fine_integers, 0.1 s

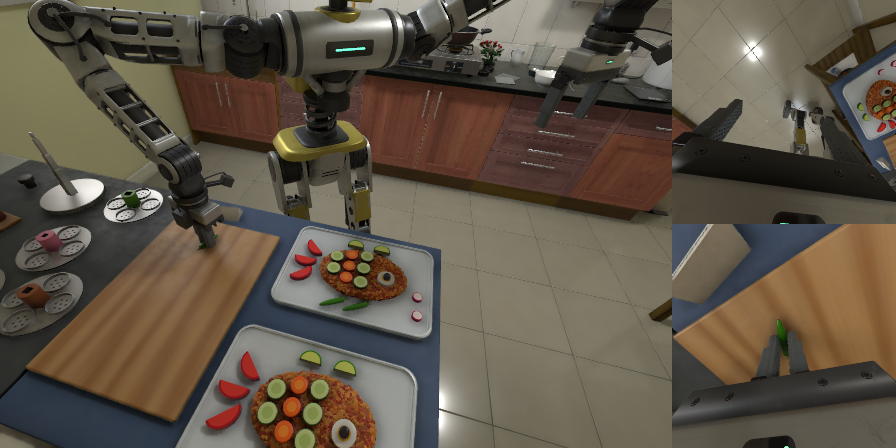R 206 -402 827, 0 0 -100, 83 56 1, 13. L 439 322 1122, 0 0 -100, 0 -100 0, 110. Base. Camera 776 -356 1357, -65 34 -68, 42 90 5
20637,-40173,82654,14781,27705,82,1263,43922,32162,112218,-31416,-5,-4,11000,0,0,0

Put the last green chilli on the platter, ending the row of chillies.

20613,-40180,82703,14790,27709,80,885,43923,32156,112218,-31415,-4,-3,11000,-6,5,2
